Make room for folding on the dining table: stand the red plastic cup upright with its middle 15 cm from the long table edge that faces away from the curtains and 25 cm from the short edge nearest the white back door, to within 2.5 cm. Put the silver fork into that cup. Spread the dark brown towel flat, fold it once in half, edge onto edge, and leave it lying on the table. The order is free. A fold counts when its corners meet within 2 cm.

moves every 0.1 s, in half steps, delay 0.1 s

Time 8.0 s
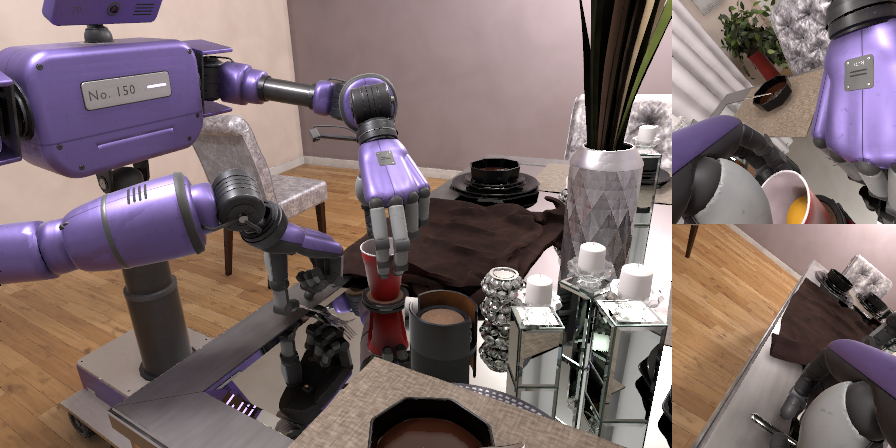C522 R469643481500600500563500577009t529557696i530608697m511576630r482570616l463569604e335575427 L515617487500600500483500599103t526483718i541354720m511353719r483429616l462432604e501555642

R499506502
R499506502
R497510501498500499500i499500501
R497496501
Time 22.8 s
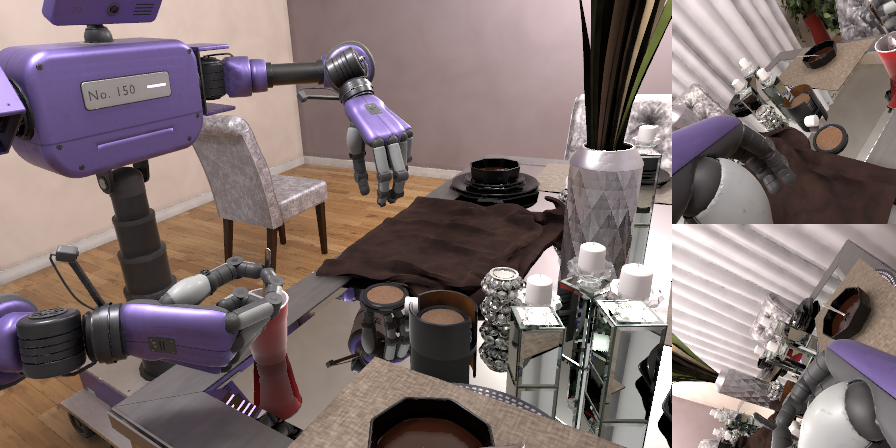C522 R462601433559490580579527445000t528567696i532592698m512577615r482573603l462571593e273603429 L518601550500600499448501585072t526467718i541369720m511368719r483430615l463432604e505536704

R499542502 L541512577503494499500t500497500i500502500r500500499l500500499
R497528501t501502499i500497498 L541510577503494499500t500500499i500501500r500500501l500500501
R496510500t500501500i500499500 L543508576503492502500t500496500i500502500m500502500r500500499l501500499
R495502497t500499500i500501500 L541510577503492502500t500501500i500501500m501500500r500500501l501500501
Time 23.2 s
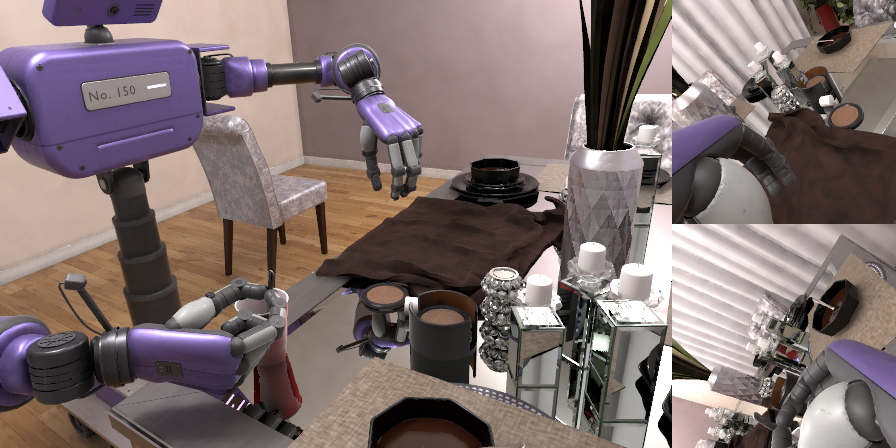C522 R462607433559489580579527445000t528567696i532592698m512577615r482573603l462571593e274607432 L528604567500600499444501583068t527465717i541371720m511370719r483430615l463432604e500537720

R493500496t500498500i500502500 L541510575502492501500t500497500i500502500m500501500r500500499l501500499
R493498496t500496500i500504500 L541510575503494499500t500499500m500502500r500500501l500500501e485500535
R493498496t500495500i499505500 L540510576503494499500t500497500r500500499l500500499
R493498496t500488501i498513500m500498505r500498505l500499503 L541510577503492499500t500499500i500501500m500503500r500500501l500500501
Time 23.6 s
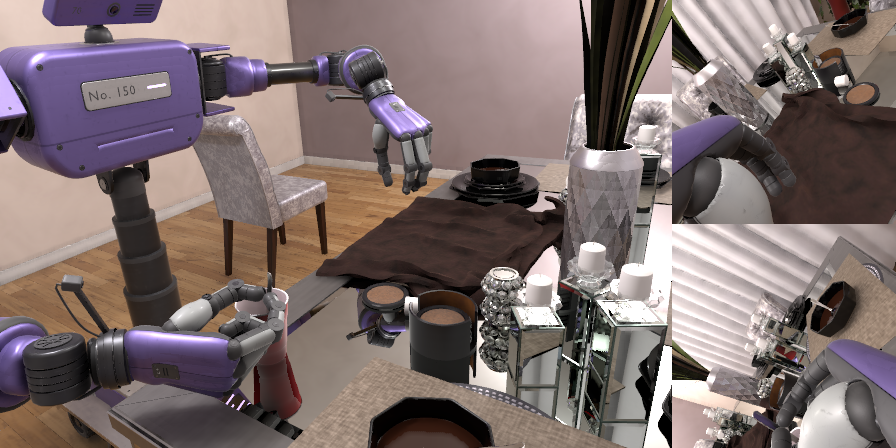C522 R461608432560490580579527445000t528563696i532596698m512577616r482573603l462571593e273607431 L537606583500600500440500580064t527463718i541373719m511372719r483430615l463432604e494536734

R493498496t501492500i498512500m500499509r500498508l500500505 L541510577502492501500t500498500i500502500m500501500r500500499l501500500
R493494493m499500509r500498508l500500505e521496497 L543510576502492501500t500499500m500502500r500500501
R482480480m499501508r500499507l501500503 L543510576502492501500t500498500i500502500r500500499
R471460463497500501500m500500504r500500504l501500503 L541510575501492498500t499499500m500502500r500500501
